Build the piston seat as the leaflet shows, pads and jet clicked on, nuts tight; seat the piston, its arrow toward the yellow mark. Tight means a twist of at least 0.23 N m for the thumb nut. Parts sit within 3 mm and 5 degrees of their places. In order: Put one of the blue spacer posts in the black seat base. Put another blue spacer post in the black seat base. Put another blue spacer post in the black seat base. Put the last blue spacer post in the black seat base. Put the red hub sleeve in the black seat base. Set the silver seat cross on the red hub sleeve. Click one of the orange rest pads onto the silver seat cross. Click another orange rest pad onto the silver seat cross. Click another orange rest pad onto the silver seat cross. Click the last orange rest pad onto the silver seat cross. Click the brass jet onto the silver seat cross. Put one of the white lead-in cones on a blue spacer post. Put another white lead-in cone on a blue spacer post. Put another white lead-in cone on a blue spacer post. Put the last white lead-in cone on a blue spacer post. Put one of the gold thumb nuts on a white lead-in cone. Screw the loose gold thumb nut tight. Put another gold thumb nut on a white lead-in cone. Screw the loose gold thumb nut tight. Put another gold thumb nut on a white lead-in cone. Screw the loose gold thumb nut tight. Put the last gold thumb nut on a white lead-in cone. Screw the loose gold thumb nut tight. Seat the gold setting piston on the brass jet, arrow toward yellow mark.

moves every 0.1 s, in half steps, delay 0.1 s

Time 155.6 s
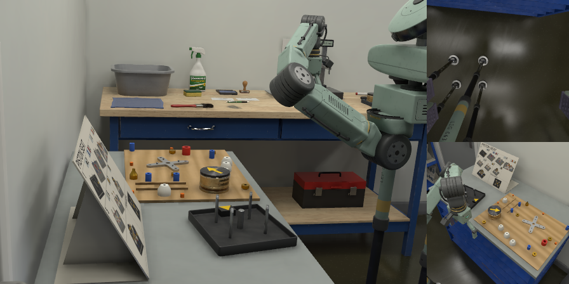C515 R581576680500600500473500596120e556552602

hold
B501498500
B503494499
B505488498
B508482496
B511476495
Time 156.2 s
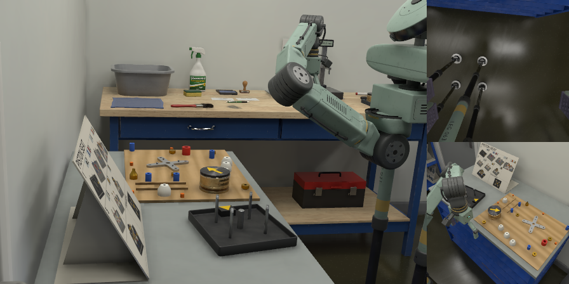C515 R579576683500600500473500596120e553552606

B513471494
B515466494
B516463493
B518460492
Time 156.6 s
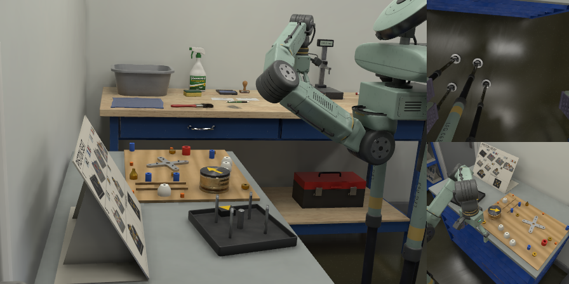C515 R572576693500600500474500597120e546552615

B519457492
B520456492
B520455492
B520455491
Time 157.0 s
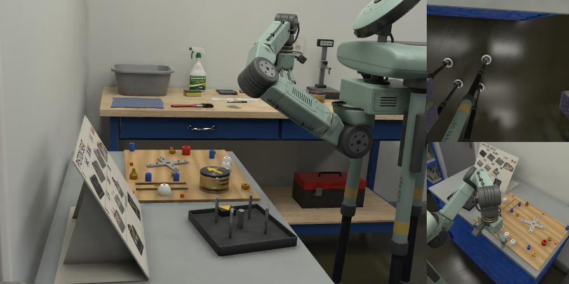C515 R560576712500600500477500597120e531552638

B519457491
B518458492
B517461493
B516465494
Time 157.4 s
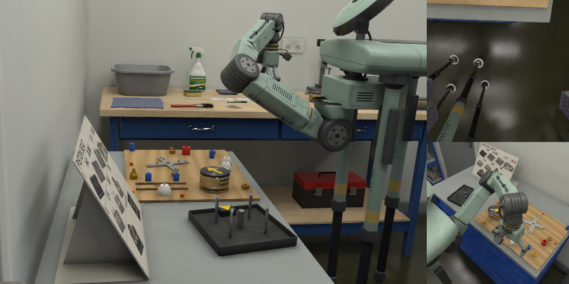C515 R550576730500600500479500598120e519552656

B514469494
B512474495
B509480496
B506486497
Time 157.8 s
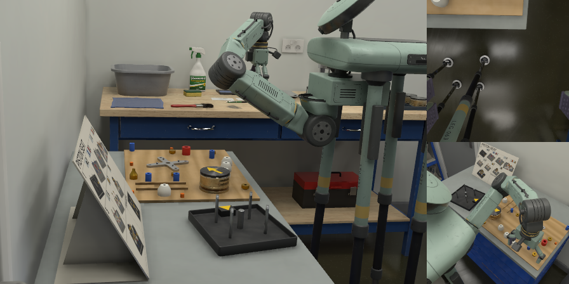C515 R542576743500600500481500598120e511552667

B504491498
hold
hold
hold
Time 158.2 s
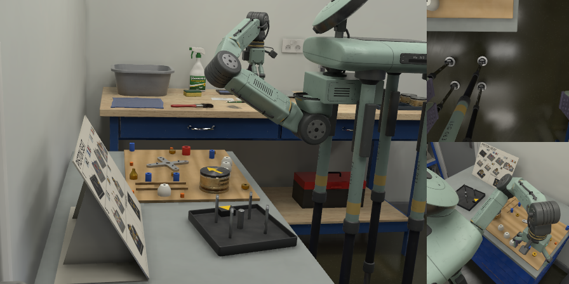C515 R541576746500600500481500598120e510552670

hold
hold
hold
hold
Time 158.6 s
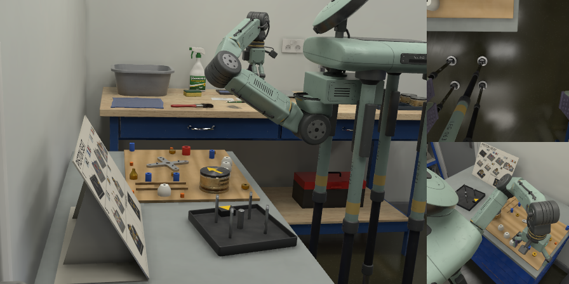C515 R541576746500600500481500598120e510552670

R490506483500508500460
R477514465500518500460
R460522442500528500460e489542441
R453528428500534500460e507530411
R448530419500538500460e525518388
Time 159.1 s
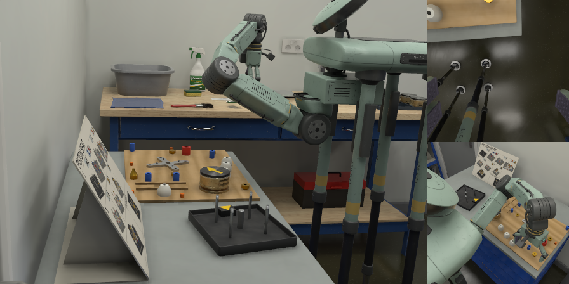C515 R537578740500600500492500600111e508558664

R447530417500540500460e540510385
R447530417500540500460e547510391
R446530416498542501460e555510396
R447530417498542501460e561508404
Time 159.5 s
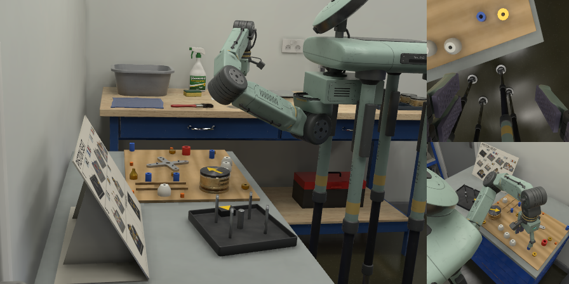C515 R526585723500600501520499598075e515562641

R448530419498540501500e565506413
R448530419500540500500e568504421
R448528419500540500500e559514432
R447530420498540501500e560512439
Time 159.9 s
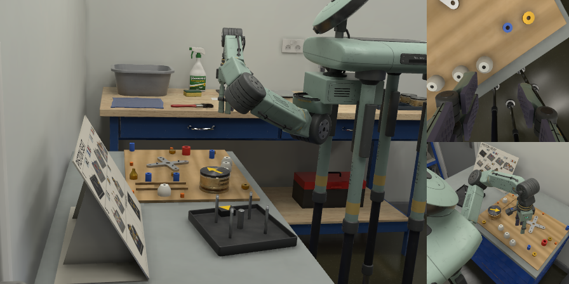C515 R514592703500600501550499587036e531565619

R447530420498540501500e560508449
R447530417498540501500e560506454
R448530419500540500500e551512461
R447530420500540503500e548508468
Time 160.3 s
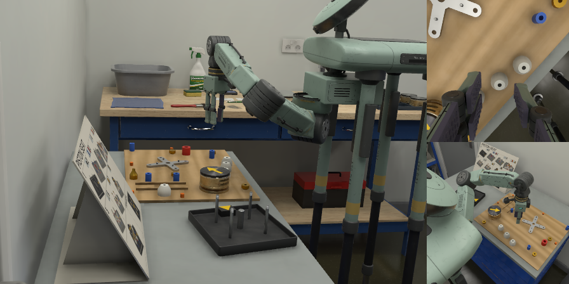C515 R505597689501600500570499572035e540566611

R447530420500540503500e546504471
R446530418498540501500e540506476
R446530418498542501500e533506481
R447530420498540501500e525510484
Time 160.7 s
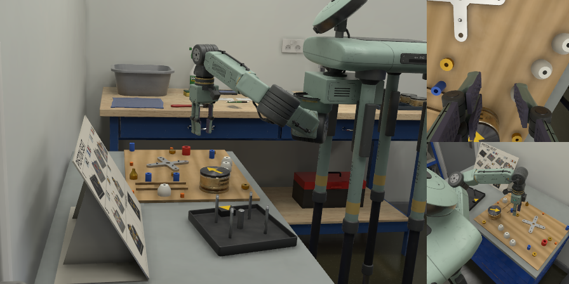C515 R494604672501600501587499549035e550568605

R446528418500540503500e517518485
R447530420500540503500e512516489
R450530425498538501500e511502495
R458522439498532501500e503504498
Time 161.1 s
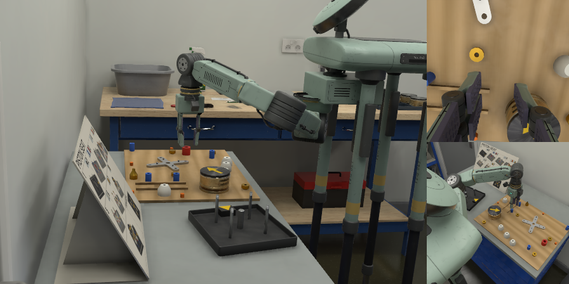C515 R482611653500600501598499519035e554571602

R469514458498522501500e498512497
R483508480e496510498
R494502495498504501500
hold
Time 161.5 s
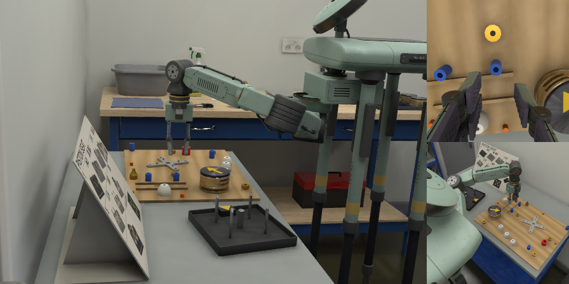C515 R477614645501600500600499506035e554573602

hold
R498512501
R500526503
R500542503
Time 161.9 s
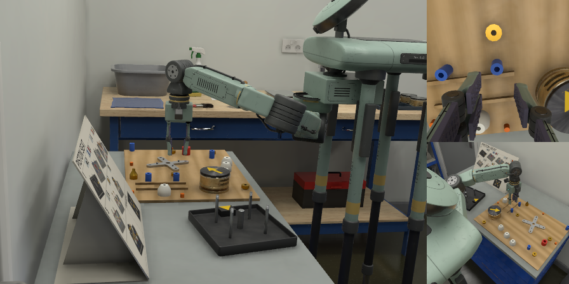C515 R477615645500600500600500506035e554574601

R500546503
R500542503e504514495
R500530503e502512496
R498514501e503504498
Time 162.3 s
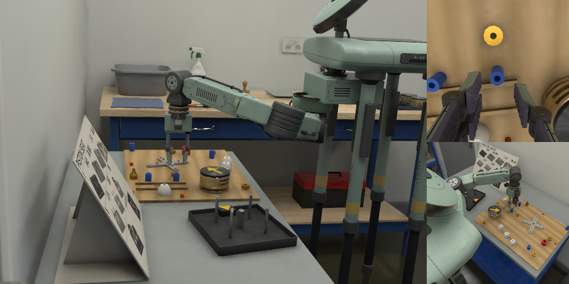C515 R477623646500600500600500506035e554578600

hold
hold
R500500500
R500502500
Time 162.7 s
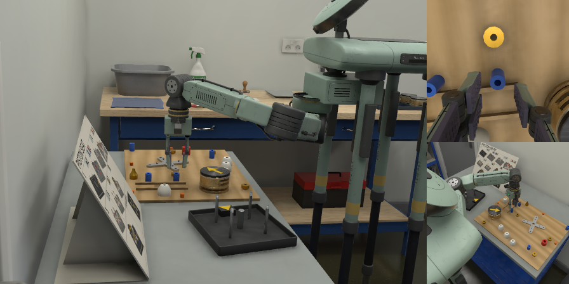C515 R477625646500600500600500506035e554578600

R500514500
R500528500
R500542500
R500544500
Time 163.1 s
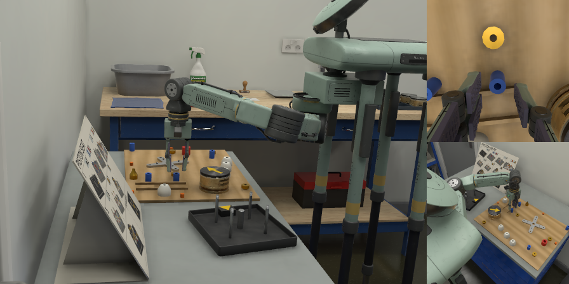C515 R477630646500600500600500506035e553581600

R500532500
R500518500
R500508500
R500504500
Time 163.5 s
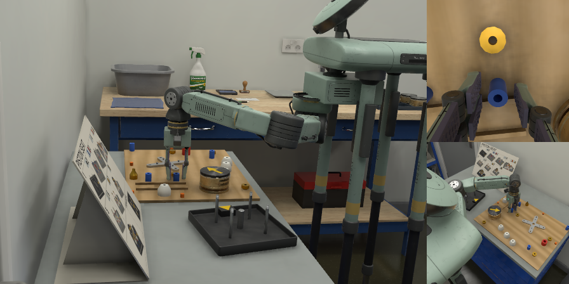C515 R477634646500600500600500506035e553583599

hold
R500500500501500502474
hold
R500500500500500500500
